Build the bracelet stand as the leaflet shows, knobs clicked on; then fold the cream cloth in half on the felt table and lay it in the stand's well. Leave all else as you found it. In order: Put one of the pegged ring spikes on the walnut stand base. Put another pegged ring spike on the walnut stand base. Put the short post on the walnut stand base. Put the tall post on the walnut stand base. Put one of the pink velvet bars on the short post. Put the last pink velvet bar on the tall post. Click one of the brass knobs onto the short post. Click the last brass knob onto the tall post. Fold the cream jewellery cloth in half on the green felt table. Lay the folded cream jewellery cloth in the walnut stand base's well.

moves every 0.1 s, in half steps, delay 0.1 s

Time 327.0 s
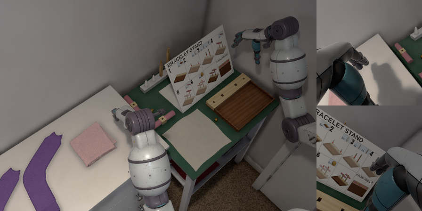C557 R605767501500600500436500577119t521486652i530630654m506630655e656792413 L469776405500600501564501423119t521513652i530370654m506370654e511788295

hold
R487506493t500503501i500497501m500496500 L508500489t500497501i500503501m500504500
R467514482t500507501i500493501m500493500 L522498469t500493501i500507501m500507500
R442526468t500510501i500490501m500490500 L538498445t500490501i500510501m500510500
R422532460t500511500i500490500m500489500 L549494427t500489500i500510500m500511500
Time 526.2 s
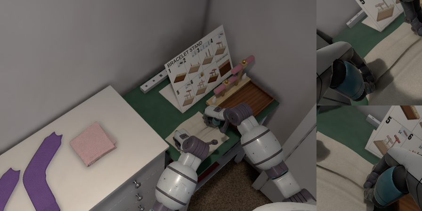C557 R566836442500600501436499577000t522552651i529568654m506566653e642806330 L530834410501600500546500411000t522447651i529430654m506434653e485810289

R501502501m500498499
R501500501t501511496i500492497 L500500500
R501498501 L500498500
R500494503 L500496500
R500492500 L500492500
R500490500 L500490500
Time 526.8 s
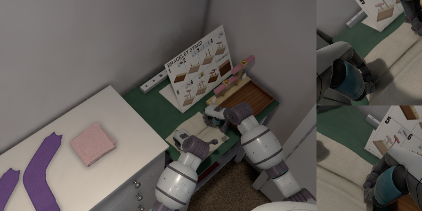C557 R566835442500600501436499577000t522552651i530568654m506566652e642806330 L530833410501600500546500411000t522447651i529430654m506434653e485810290

R500492497 L501490501
R499488499 L501490501
R499488499 L501486501
R500484500 L500484500
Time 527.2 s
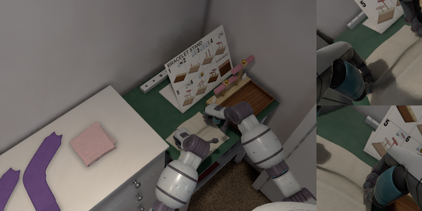C557 R565832442500600501436499577000t522552651i530568654m506566652e642805331 L530831410501600500546500411000t522447651i529430654m506434653e485810291

R499482499 L500482500
R499480499 L501482501
R499484499 L501482501
hold
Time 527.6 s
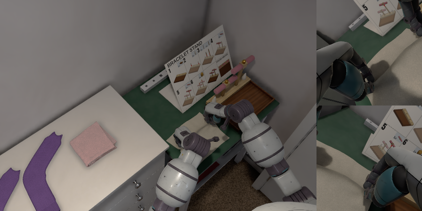C557 R565829442500600501436499577000t522552651i530568654m506566652e643805331 L530828410501600500546500411000t522447651i529430654m506434653e485809292

hold
hold
hold
R501506499 L501506499
R503512497 L504512496
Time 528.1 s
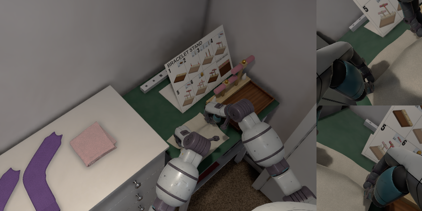C557 R565828442500600501436499577000t522552651i530568654m506566652e643805332 L530827410501600500546500411000t522447651i529430654m506434653e485809292

R506520494499500499500 L504518493499500501500
R506520494 L504520493
R506520494 L504522493
R503520494 L504522493500498500500
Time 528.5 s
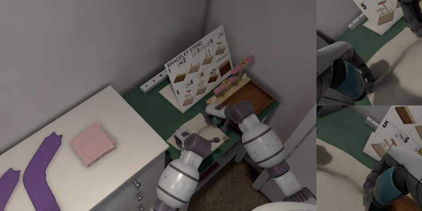C557 R566832441500600500436500577000t522552651i530568654m506566652e643806330 L531830409500600499546499411000t522447651i529430654m506434653e486810290

R501516496499498499500 L503516494
R503510497 L504512496
R503504500
R501504499
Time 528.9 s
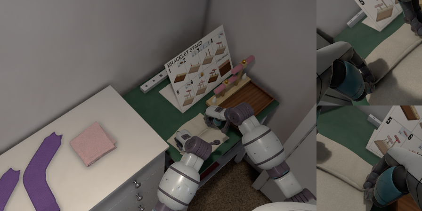C557 R567834440501600499435501576000t522552651i530568654m506566652e644806330 L532833408500600499547499412000t522447651i529430654m506434653e487811289

hold
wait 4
Rt501504498i500496498m500502500 Lt501497498i500505498m500499500
Rt500493501i500505500m500508502 Lt500508501i500497500m500492501
Rt500486502i500511501m500512502 Lt499515502i500492501m500487502
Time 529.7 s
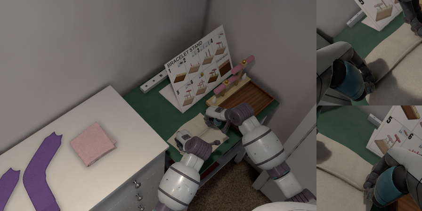C557 R567835440501600499435501576000t522552651i530568654m506566652e644806329 L532833408500600499547499412000t522447651i529430654m506434653e487811289

Rt500485502i500511501m500511502 Lt499516502i500490501
Rt500490501 Lt500510502i500493501
Li500498500m500498500
hold
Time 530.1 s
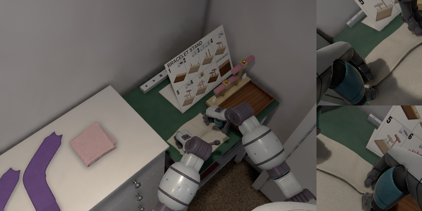C557 R567835440501600499435501576021t522537653i530579654m506579655e644806329 L532833408500600499547499412021t521463653i529421655m506422655e487811289

R499498501 L500498500
R499492501 L499492501t500499499e492496506
R497484503 L497484503
R493478510 L490478510
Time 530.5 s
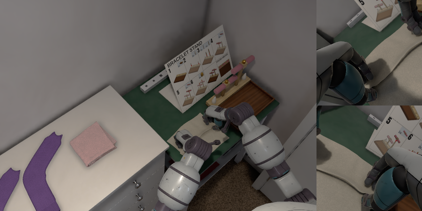C557 R567834440501600499435501576023t522536653i530579655m506579655e644806330 L532832408500600500547500412022t522463653i529421654m506421655e486811289

R486478517 L485480516
R479488524497500500500 L479488524
R476500527 L476498527
R478506528 L476506527
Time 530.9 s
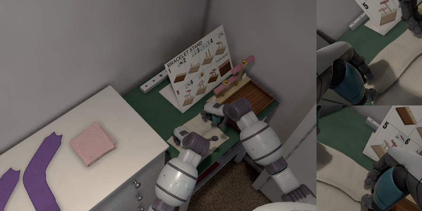C557 R563831444501600498435502576023t522536653i530579655m506579655e640804335 L528829413500600499547499412021t522463653i529421654m506421655e485808293

R483510520 L482512521
R489512511 L489514511
R496514504 L496512504
L499508501
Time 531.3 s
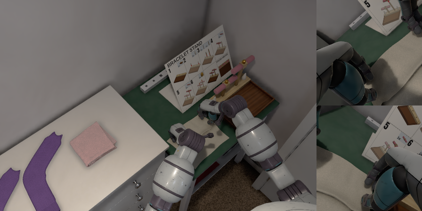C557 R560833447501600498435502576023t522536653i530579655m506579655e637803337 L525831416500600499547499412021t522463653i529421654m506421655e484808294

R500504500
hold
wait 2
R499504501 L500504500
R497510503497500497500 L497510503496500499500
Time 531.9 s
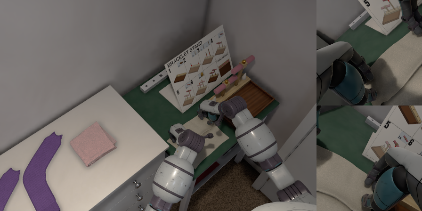C557 R560834447501600498436502576023t522536653i530579655m506579655e637803337 L525832416500600499547499412021t522463653i529421654m506421655e484808294

R496516504496502496500 L496516504494500497500
R496514507496502496500 L496516507494500497500
R497512503 L497514503496500499500
R499510501
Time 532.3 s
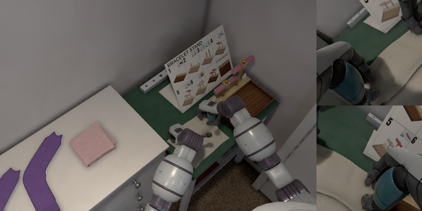C557 R560836448503600496436505577022t522536653i530578654m506579654e635802338 L524834417501600497547497412021t522463653i529422654m506421654e484808295

Rm500501500 Li501498501m500499500
hold
Ri500502501 Li501498501
hold
Ri500503501 Li500497501
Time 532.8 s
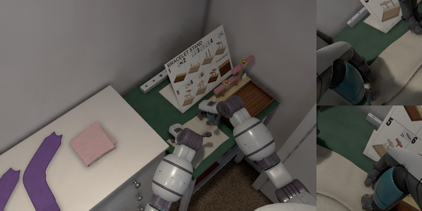C557 R559836448503600496436505577022t522536653i530577654m506579654e635802338 L524834416502600497547496412021t522463653i530422654m506421654e485808295

L499510501
R496508507i500504501 L494508509
R489506517499498496500 L486506517496500499500i500497501
R482504527t500501500i500505502 L478504526i500495501
R475504534m499502501 L471504533i500493502
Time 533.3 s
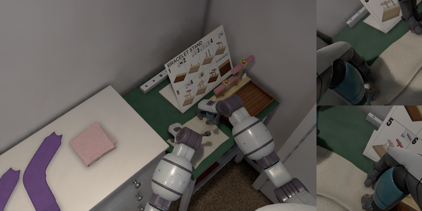C557 R559836450504600496436506577021t522536653i530576653m506578654e634802340 L523834418502600496546495412019t522463653i530425654m506421654e484807296

R475506534499498499500i500507503 L469504534497500500500i500493502
R478506528i501508502 L473506530i500493502
R485506524i501509502 L479506524i500492502
R487508518500500497500i501509502m501500500 L483508517i500492502
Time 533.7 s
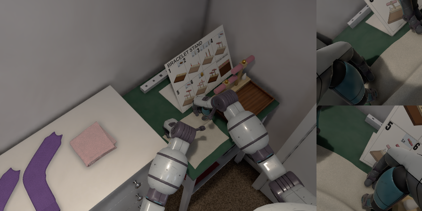C557 R554835456504600495435506576021t522537653i530577655m505580655e628798346 L518834424502600494546494412020t522463653i530424654m506421654e483805300

Ri500509502 L489508511i500491502
Li500490502
Ri500509501 L496508504499500499500
Ri500510501 Li500489502
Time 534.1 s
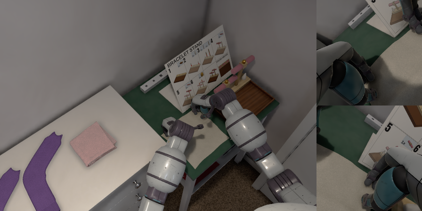C557 R553835457505600495435507576021t522537653i530578655m506580655e627797347 L517834425503600495546494411020t522463653i530423654m506421654e483804301

hold
hold
Ri500508502 Li500490502
R500502500t499496500i500512502m500504500 L499502499t500505500i500485502m500496500
R503490497500502500500t499492500i500516501m500507500 L500490497500500503500t500508500i500481501m500492500
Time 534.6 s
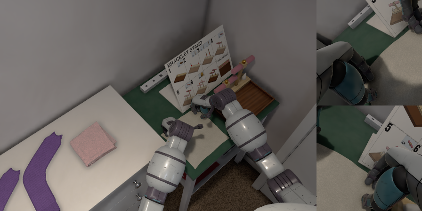C557 R553835457505600495435507576023t522537653i530580654m506580655e627797347 L517834425503600494546494411022t522463653i530421654m506421654e483804301

R511482489t500489500i499519500m500510500 L508484486t500511500i500478500m500490500
R522482472t500489500i499514499m500511500 L522482472501498501500t500511500i500485499m500489500
R534488457499500501500t500490500i500504499m500510500 L536490457t500510500i500498499m500490500
R541500450t500493500i501497500 L542498452i500505499e494506480
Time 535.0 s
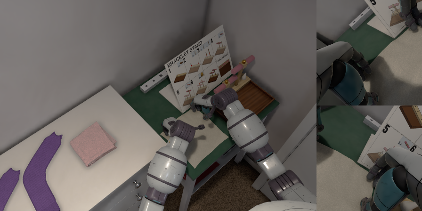C557 R555832455505600496436506576048t521527653i529600655m506590655e630799345 L518831423502600495546495412049t521473653i530398655m506410654e483805299

R539502454 L541502456i500506500e480498489
R534510460i500497500 L532508462e479498490
R524514467 L527514467e494504489
R518512476 L521512476i500501500
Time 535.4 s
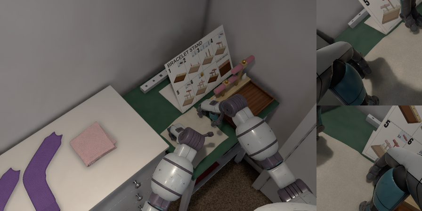C557 R563833445504600495436506576056t521520653i530597655m506596655e640803336 L527831413502600496547495412056t521480653i530403655m506404654e481807295

R514506486 L511506486
L507506493
hold
hold
